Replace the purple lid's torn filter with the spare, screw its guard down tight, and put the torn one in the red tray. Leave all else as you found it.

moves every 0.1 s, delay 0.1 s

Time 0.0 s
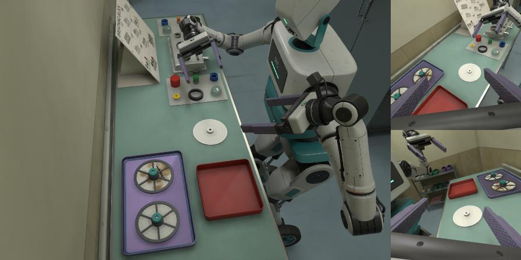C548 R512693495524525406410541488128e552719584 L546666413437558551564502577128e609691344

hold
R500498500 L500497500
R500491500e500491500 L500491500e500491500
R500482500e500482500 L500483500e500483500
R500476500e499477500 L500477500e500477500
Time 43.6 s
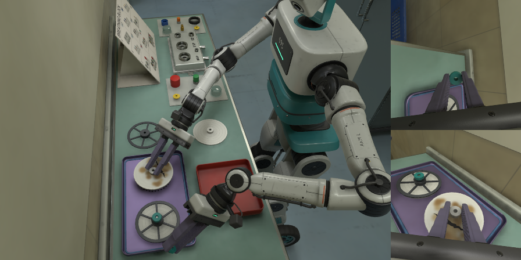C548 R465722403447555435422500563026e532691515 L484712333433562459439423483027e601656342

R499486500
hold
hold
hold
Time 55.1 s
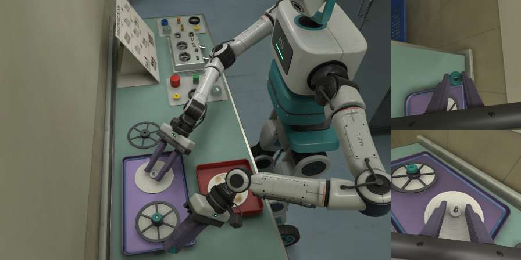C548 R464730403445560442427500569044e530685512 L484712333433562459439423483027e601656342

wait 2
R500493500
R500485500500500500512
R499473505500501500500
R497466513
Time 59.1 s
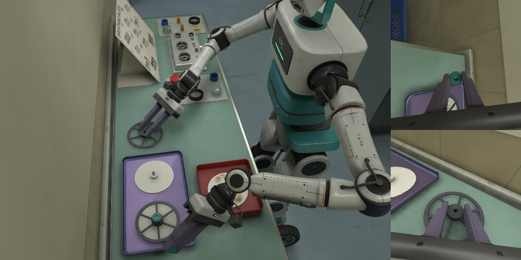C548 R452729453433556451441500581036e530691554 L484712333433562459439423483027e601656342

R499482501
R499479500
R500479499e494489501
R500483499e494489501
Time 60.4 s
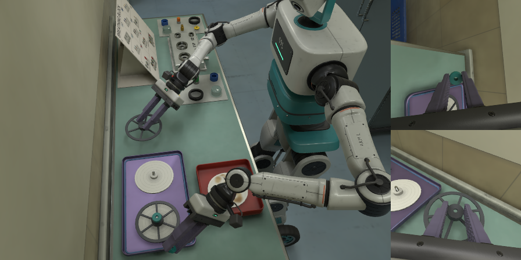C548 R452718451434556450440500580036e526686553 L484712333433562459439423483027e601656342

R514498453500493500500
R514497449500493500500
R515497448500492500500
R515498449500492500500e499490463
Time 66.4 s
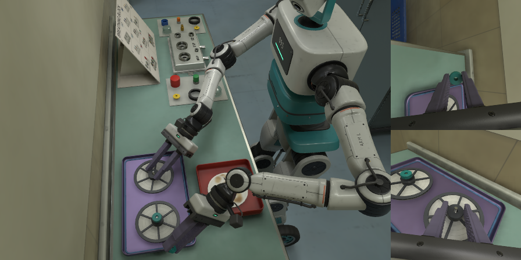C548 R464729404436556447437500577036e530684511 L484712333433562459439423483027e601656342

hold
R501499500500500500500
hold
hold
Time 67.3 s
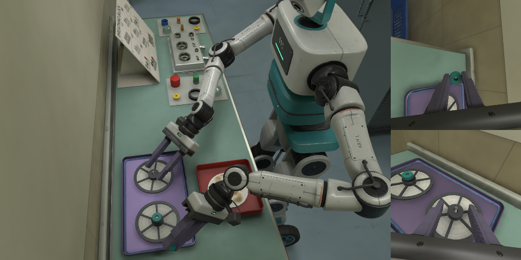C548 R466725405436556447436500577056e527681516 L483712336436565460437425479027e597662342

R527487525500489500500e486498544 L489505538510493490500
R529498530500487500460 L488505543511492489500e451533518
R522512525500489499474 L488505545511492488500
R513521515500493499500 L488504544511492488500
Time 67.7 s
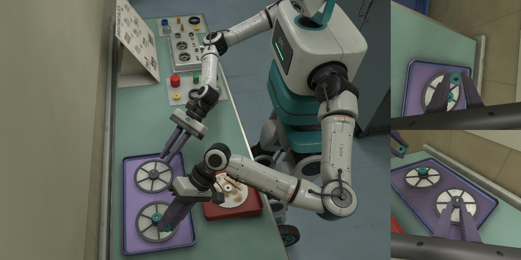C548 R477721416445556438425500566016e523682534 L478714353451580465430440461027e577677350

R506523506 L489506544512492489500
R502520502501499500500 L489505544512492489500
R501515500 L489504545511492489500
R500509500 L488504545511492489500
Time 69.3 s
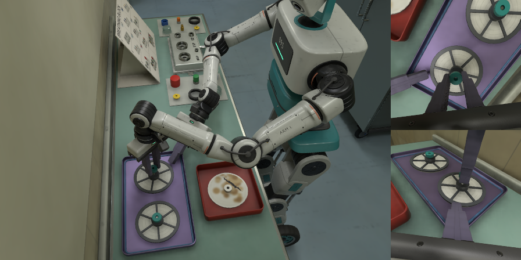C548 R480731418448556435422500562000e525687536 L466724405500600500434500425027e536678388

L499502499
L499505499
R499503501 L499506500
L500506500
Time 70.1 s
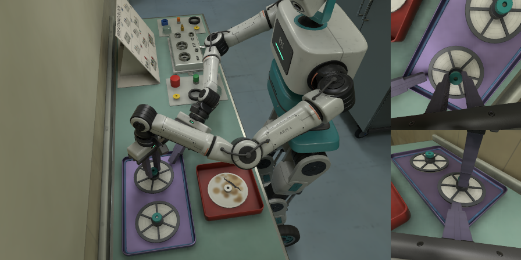C548 R480731418448556435422500562000e525687536 L466727405500600500428500430027e537679388

L500502500500540500500
L500502500500549500500
L500502499500552500500
L500502499500553500500
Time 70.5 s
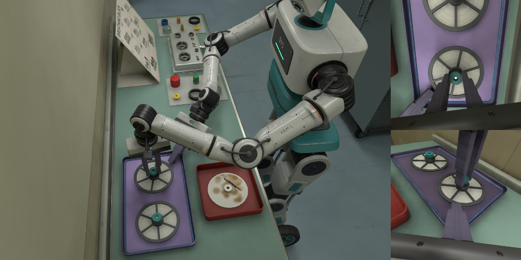C548 R480731418448556435422500562000e525687536 L466727405500600500400500490027e537676386

L499502499500553500500
L499502499500553500500
L499502499500553500500
L499502499500553500500e501498498
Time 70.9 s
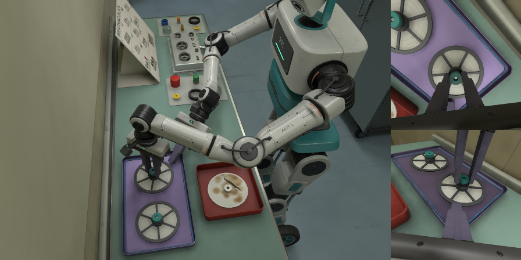C548 R480731418448556435422500562000e525687536 L466727405500600500424500564027e537673384

L499502499500553500500
L499502499500553500500
L499502499500553501500
L499502499500553501500
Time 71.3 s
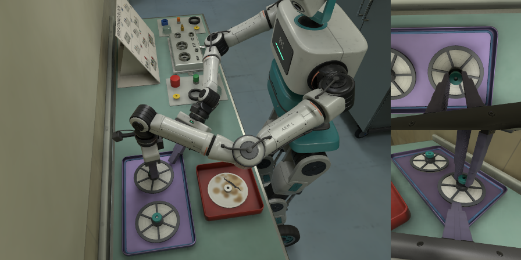C548 R480731418448556435422500562000e525687536 L466727405500600500492500600027e537671383

L499502499500553500500
L499502499500553500500
L499502499500553500500
L499502500500553500500
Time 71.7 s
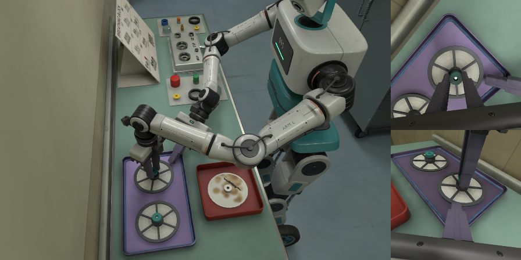C548 R480731418448556435422500562000e525687536 L466727405500600500566500575027e537669382

L499502500500553500500
L500502500500554500500
L500502500500554500500
L500502500500553500500
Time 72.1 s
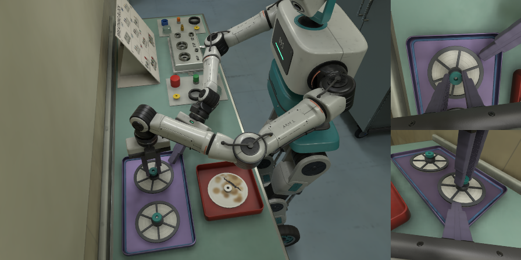C548 R480731418448556435422500562000e525687536 L466727405500600500599500515027e537667381

L500502500500553500500e501500499
L500502500500553500500
L500502500500553500500
L500502500500553500500
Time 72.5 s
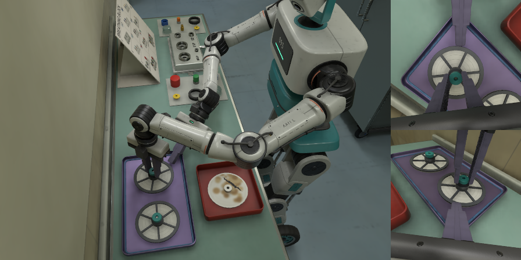C548 R480731418448556435422500562000e525687536 L466727405500600500580500440027e536666381

L500502500500553500500
L500502500500551500500
L500502500500542500500
L500502499500531500500
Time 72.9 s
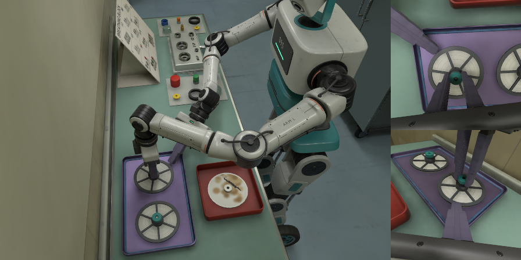C548 R480731418448556435422500562000e525687536 L466727405500600500516500401027e536665380

L500502499500518500500
hold
hold
L500502499500500500511
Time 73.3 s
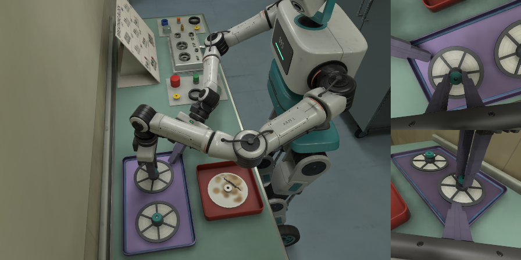C548 R480731418448556435422500562000e525687536 L466727405500600500494500400027e536664380

hold
hold
L500502499500499500500
L500501500500497500500
L500500501500486500500
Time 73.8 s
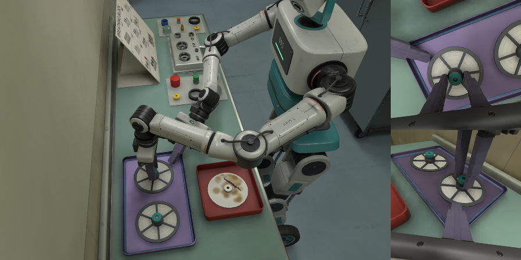C548 R480731418448556435422500562000e525687536 L466728405500600500495500400038e537664380

L500500500500473500500
L499500500500460500500
L499500500500452500500
L500500500500449500500
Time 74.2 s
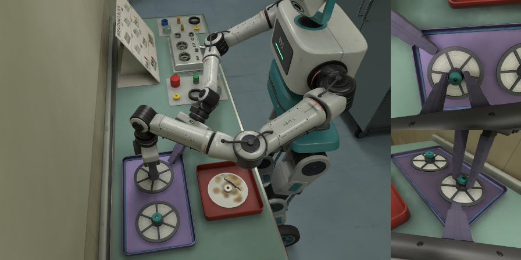C548 R480731418448556435422500562000e525687536 L466728405500600500532500405038e536665380

L500500500500448500500e502507501
L500500500500447500500
L500501500500448500500
L499500500500448500500
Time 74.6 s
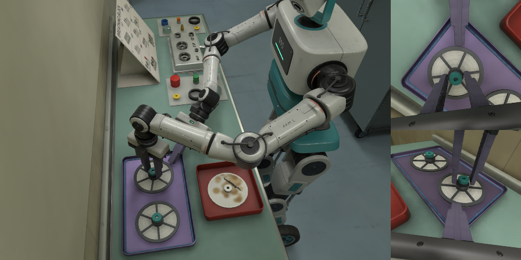C548 R480731418448556435422500562000e525687536 L466728405500600500593500464038e537667381

L500500500500448500500
L500500500500448500500
L500500500500448500500
L500501500500447500500
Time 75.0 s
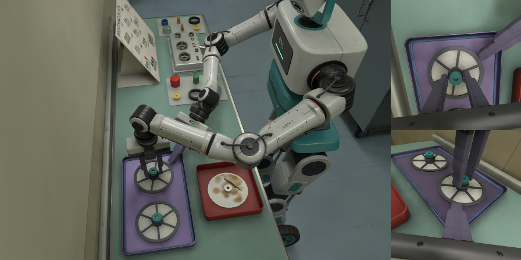C548 R480731418448556435422500562000e525687536 L466728405500600500595500531038e537668381

L499501500500447500500
L499500500500448500500
L500500500500448500500e501507502
L500500500500448500500
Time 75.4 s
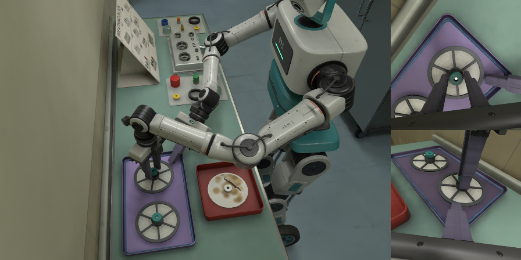C548 R480731418448556435422500562000e525687536 L466728405500600500535500594038e537670382

L500501499500448500500
L499500499500448500500
L500500500499448500500
L500500501500448500500
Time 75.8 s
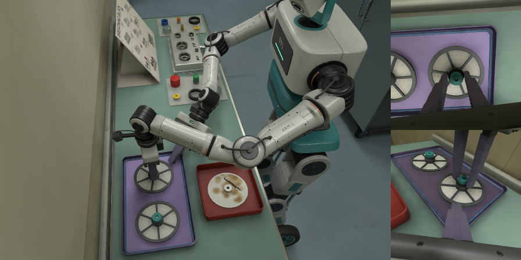C548 R480731418448556435422500562000e525687536 L466728405500600500467500595038e537672383

L500501500500448500500
L500500500500447500500e500509506
L500500500500449500500
L500501500500458500500
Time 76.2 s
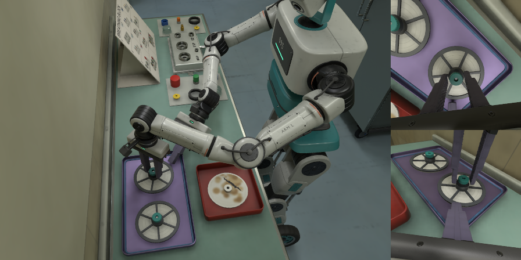C548 R480731418448556435422500562000e525687536 L466727405500600500410500543038e537675384

L499500500500469500500
L500500500500484499500
L500501499500495499500
hold
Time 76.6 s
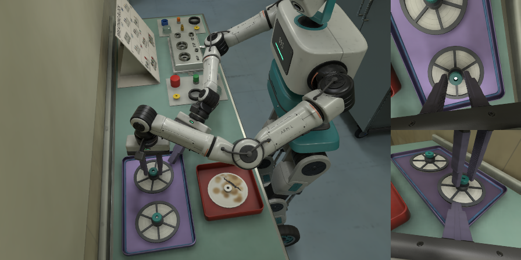C548 R480731418448556435422500562000e525687536 L466728405500600500400500497038e537676386

L500500500500500500480
hold
hold
hold
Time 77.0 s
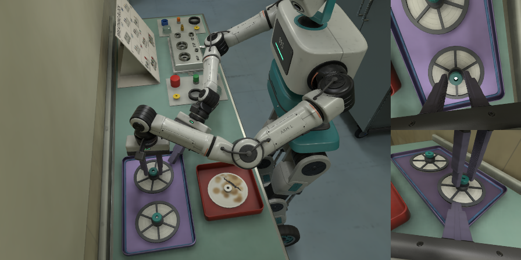C548 R480731418448556435422500562000e525687536 L466727405500600500400500496038e537676386

hold
hold
L500501500500503500500
L500501500500514500500
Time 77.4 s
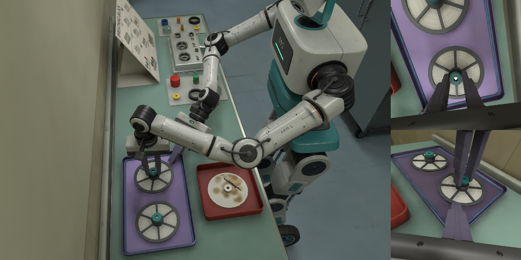C548 R480731418448556435422500562000e525687536 L466728405500600500400500496027e537676386

L500501500500527500500
L500501500500539500500
L500501500500548500500
L500501500500552500500
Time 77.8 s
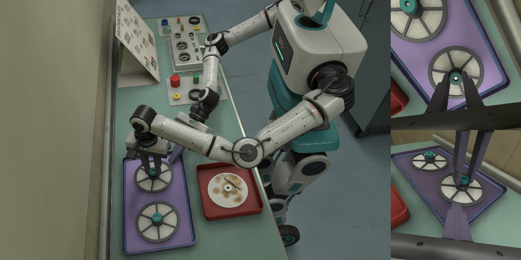C548 R480731418448556435422500562000e525687536 L466728405500600500406500533027e537675385

L500501500500552500500
L500501499500552500500
L500501499500552500500
L500501499500552500500
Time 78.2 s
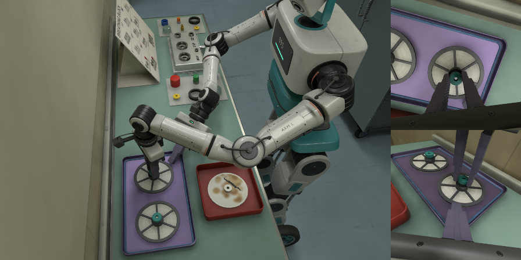C548 R480731418448556435422500562000e525687536 L466728405500600500466500594027e537671383

L500501500500552500500
L500501499500553500500
L500501499500553500500
L500501499500552500500
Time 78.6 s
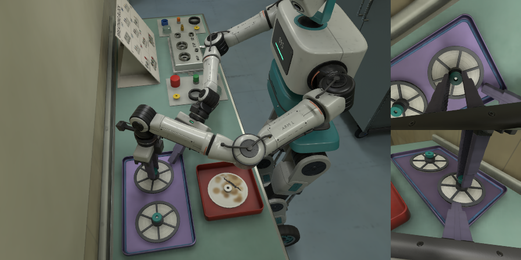C548 R480731418448556435422500562000e525687536 L466728405500600500543500590027e537669382

L500501499500552500500e501500499
L500501499500552500500
L500501499500552500500
L500501499500552500500
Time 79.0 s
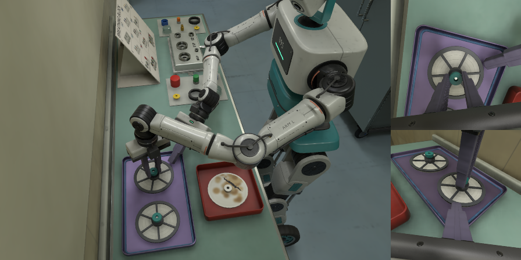C548 R480731418448556435422500562000e525687536 L466728405500600500594500533027e537668381

L500501499500553500500
L500501499500553500500
L500501499500552500500
L499501499500552500500
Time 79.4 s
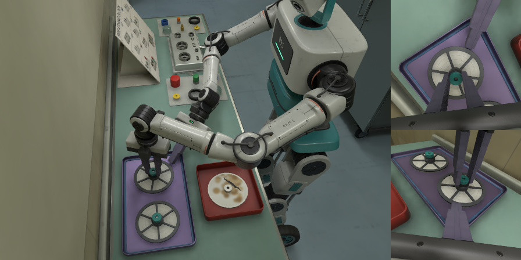C548 R480731418448556435422500562000e525687536 L466728405500600500590500456027e537666380

L499501499500552500500
L499501499500552500500
L499501499500551500500
L499501499500542500500
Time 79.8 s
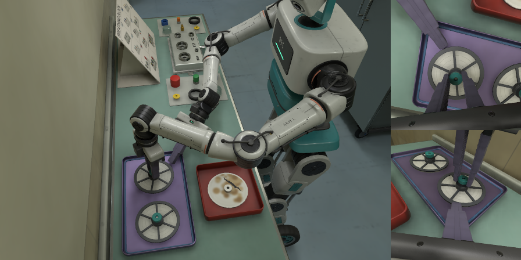C548 R480731418448556435422500562000e525687536 L466728405500600500532500405027e537665380

L499501499500531500500
L499501499500517500500
hold
hold
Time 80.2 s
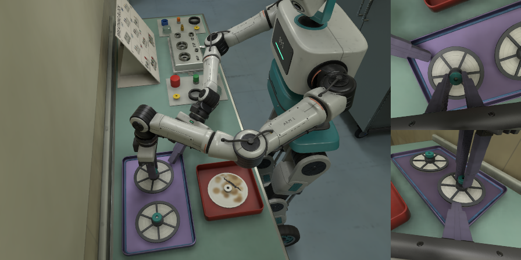C548 R480731418448556435422500562000e525687536 L466728405500600500494500400027e536664380

L499501499500500500511
hold
hold
hold
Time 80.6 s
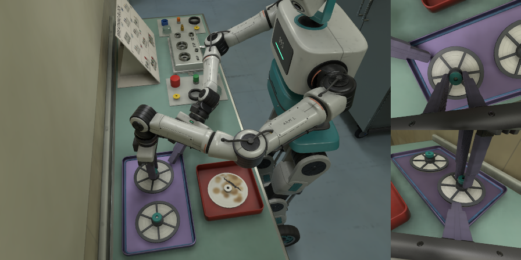C548 R480731418448556435422500562000e525687536 L466728405500600499494499400038e536664380

L500500501501497500500
L500500501501486500500
L500500501500473500500
L500500500500460500500
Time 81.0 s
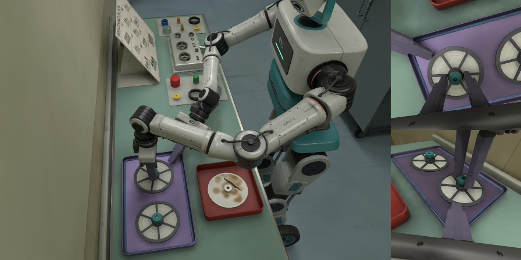C548 R480731418448556435422500562000e525687536 L466728405500600500515500401038e537664380

L500500500500452500500e499506502
L500500500500449500500
L499500501500448500500
L499500500500448500500
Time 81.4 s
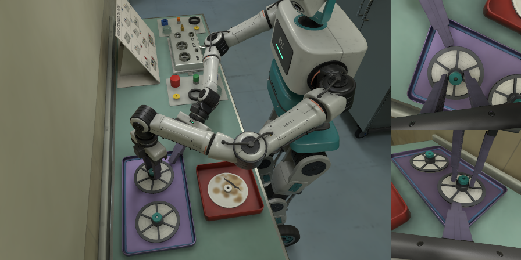C548 R480731418448556435422500562000e525687536 L466728405500600500579500438038e537666380

L500501500500448500500
L500501500500447500500
L500500500500447500500
L500500500500448500500
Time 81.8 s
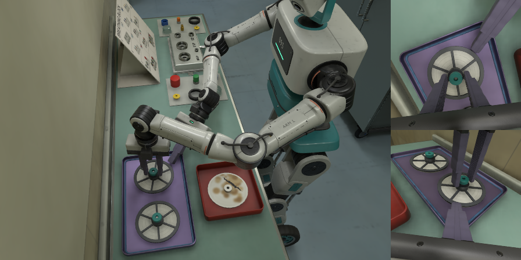C548 R480731418448556435422500562000e525687536 L466728405500600500599500513038e537667381

L500501500500448500500
L499501500500448500500
L499500500500448500500e501507503
L500500500500448500500
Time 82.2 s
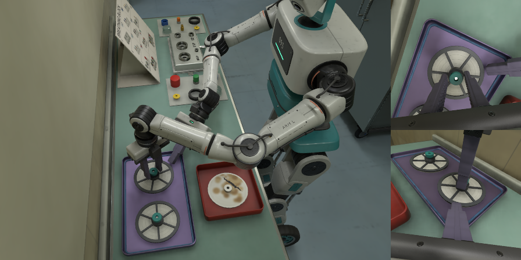C548 R480731418448556435422500562000e525687536 L466728405500600500561500579038e537669382

L500500499500448500500
L500501499500448500500
L500501500500447500500
L499500500500447500500
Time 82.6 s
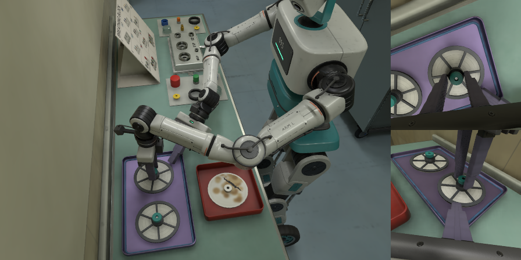C548 R480731418448556435422500562000e525687536 L466728405500600500486500599038e537671383

L499500500500448500500
L500501500500448500500
L500501500500448500500
L500500500500448500500e500508505
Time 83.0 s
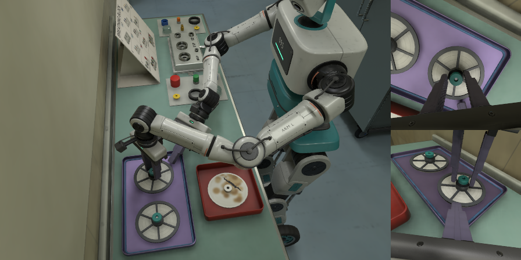C548 R480731418448556435422500562000e525687536 L466728405500600500426500567038e537673383

L500500500500450500500
L500501500500458500500
L499500500500469500500
L500500500500483499500
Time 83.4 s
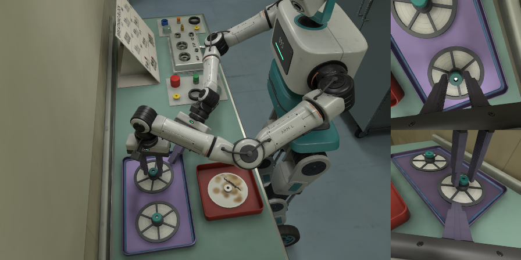C548 R480731418448556435422500562000e525687536 L466728405500600500400500501038e537676385

hold
hold
L500500500500500500480
hold
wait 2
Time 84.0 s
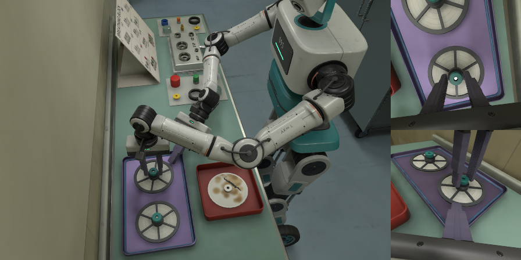C548 R480731418448556435422500562000e525687536 L466728405500600500400500496038e537676385

hold
hold
L500501500500503500500
L500501500500514500500
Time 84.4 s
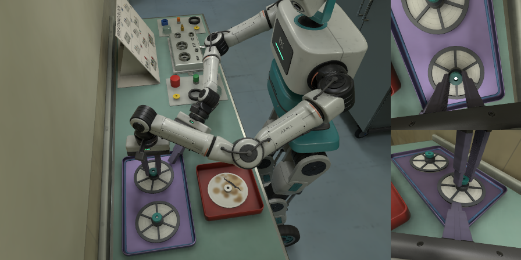C548 R480731418448556435422500562000e525687536 L466728405500600500400500497027e537676385

L499501500500527500500
L499501500500540500500
L500501499500548500500
L500501499500551500500
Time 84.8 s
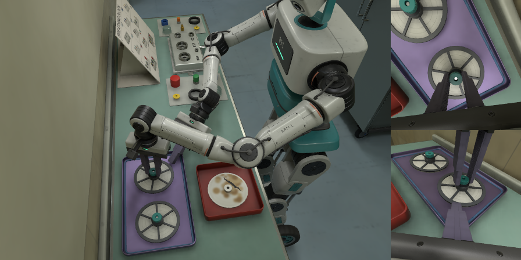C548 R480731418448556435422500562000e525687536 L466728405500600500409500542027e537674384

L500501499500552500500
L500501500500552500500
L500501500500552500500
L500501500500553500500
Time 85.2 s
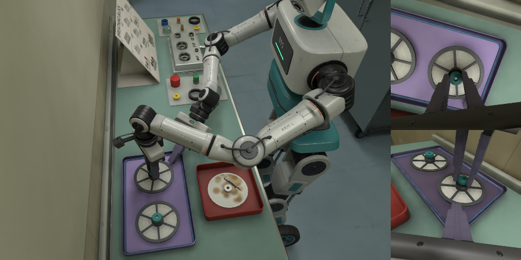C548 R480731418448556435422500562000e525687536 L466728405501600500466500594027e537671383

L500501499500553500500e501499498
L500501499500552500500
L500501499500552500500
L500501499500552500500
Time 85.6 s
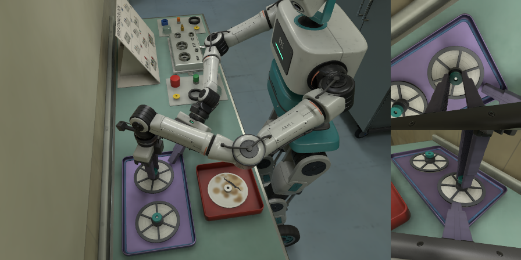C548 R480731418448556435422500562000e525687536 L466728405500600500543500590027e537670382

L500501499501552500500
L500501499501553500500
L500501499500553500500
L500501499500552500500
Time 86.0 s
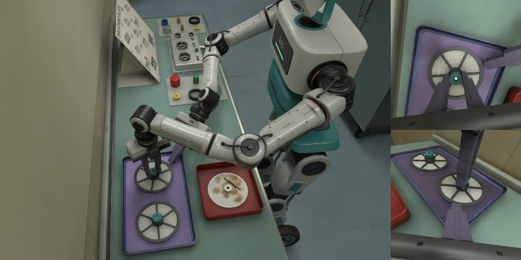C548 R480731418448556435422500562000e525687536 L466728405500600500594500533027e537668381

L500501499500552500500
L500501499500552500500
L499501499500552500500
L499501499500552500500
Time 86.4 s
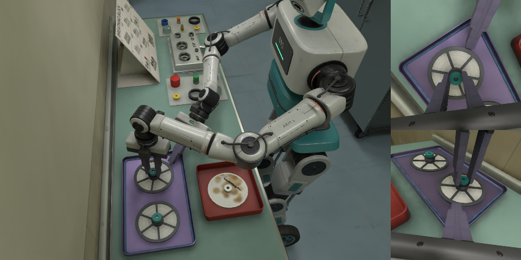C548 R480731418448556435422500562000e525687536 L466728405500600500594500465027e537666380

L499501499500553500500
L499501499500553500500
L499501499500550500500
L499501499500542500500
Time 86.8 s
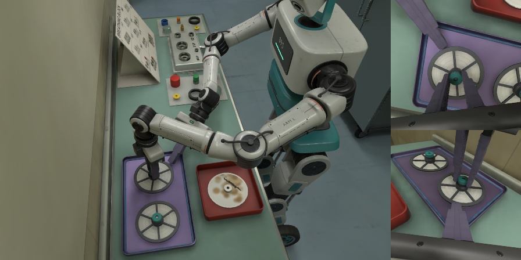C548 R480731418448556435422500562000e525687536 L466728405500600500541500409027e536665380

L499501499500531500500
L499501499500517500500
hold
hold
